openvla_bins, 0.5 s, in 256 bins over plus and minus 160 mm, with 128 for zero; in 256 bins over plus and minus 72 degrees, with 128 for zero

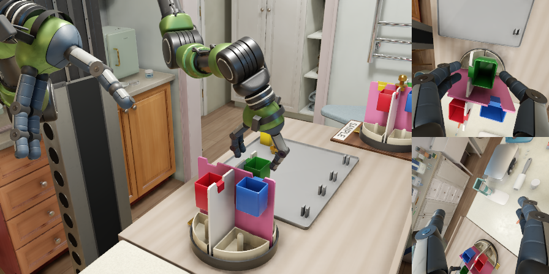R -166 -17 480, 38 90 -22, -89 42 19, 126, tips 0 -75 146, 12 74 147, -12 74 147. L 117 46 879, -5 78 63, 83 38 -41, 69, tips 0 43 145, 12 -42 146, -12 -42 146. Base. Camera 629, -3 -90 -43

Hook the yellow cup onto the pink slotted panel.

128 128 128 128 128 128 255 128 128 128 128 128 128 128 128 128 149 85 189 132 106 90 140 128 128 128 128 128 128 128 128 128 128 128 128
